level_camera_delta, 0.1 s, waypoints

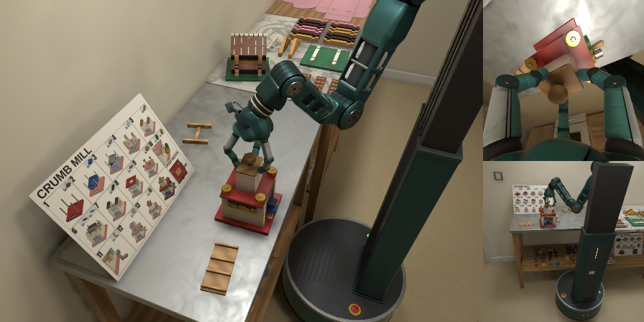R 23 651 683, -4 100 -5, 98 4 19, 54, tips 0 -36 152, 29 17 152, -32 18 152. Base. Camera 1700, 0 69 72, 100 0 0

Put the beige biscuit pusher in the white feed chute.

R499500500500500500506t500497500i503501500m497502500
